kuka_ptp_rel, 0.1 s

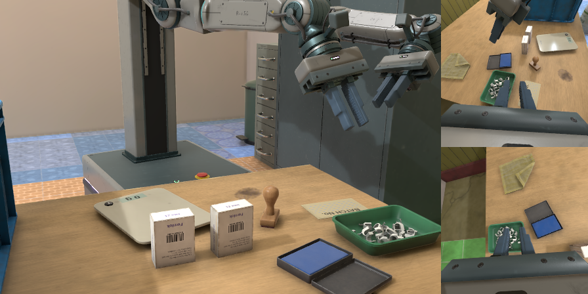R joints 49 -16 38 -16 -53 -153, 857 -32 227, 58 5 -81, -16 -97 -17, 18. L joints 48 5 37 -123 82 -102, 778 137 234, 15 -79 -60, -98 -5 -17, 18. Torso joints 515. Camera 1373 -608 390, -82 50 -27, 52 85 0

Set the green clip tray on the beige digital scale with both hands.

R: PTP_REL {A1 -0.01, A2 -0.01, A3 0.06, A4 0.00, A5 -0.06, A6 -0.01}
L: PTP_REL {A1 0.05, A2 -0.02, A3 0.00, A4 -0.02, A5 0.02, A6 0.05}
SET_torso({t1 -9.2})
